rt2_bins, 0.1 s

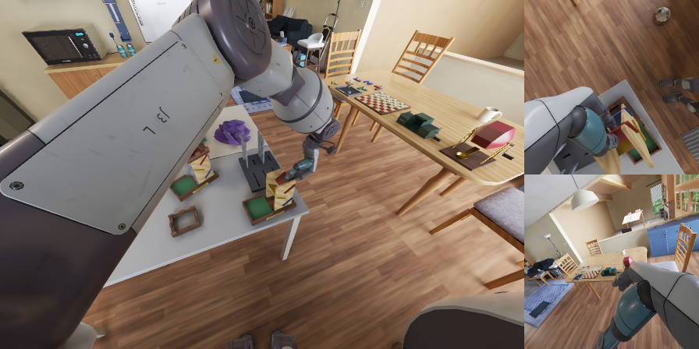R 338 -594 607, 73 31 -61, 36 -93 -5, 119, tips 21 -14 152, 30 130 154, 6 130 155. L 599 -157 166, -22 78 -58, -22 54 81, 2, tips 21 -44 153, 30 -67 154, 6 -68 154. Base. Head -4 48. Camera 126 -6 732, 66 -5 -75, -8 -100 0

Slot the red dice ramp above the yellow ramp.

0 128 128 128 128 128 128 0 128 128 128 128 128 128 128 128 128 128 128 128 128 128 128 247 128 128 128 128 127 128 128 127 128 128 128 128 128 128
